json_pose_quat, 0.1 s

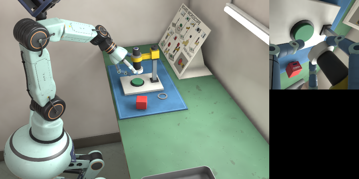R 408 91 97, 62 -21 -76, 72 -25 65, 54, tips 0 -30 144, 34 15 145, -35 16 146. Base. Camera 160 -1113 852, 16 80 -58, 97 -22 -3
{"arm": {"position": [0.408, 0.091, 0.097], "rotation": [0.284, 0.763, 0.545, 0.202], "gripper": 0.054, "thumb": [0.000, -0.030, 0.144], "index": [0.034, 0.015, 0.145], "middle": [-0.035, 0.016, 0.146]}, "base": [0.000, 0.000, 0.000]}

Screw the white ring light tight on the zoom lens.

{"arm": {"position": [0.407, 0.087, 0.096], "rotation": [0.254, 0.688, 0.638, 0.236], "gripper": 0.040, "index": [0.022, 0.012, 0.143], "middle": [-0.022, 0.013, 0.143]}}
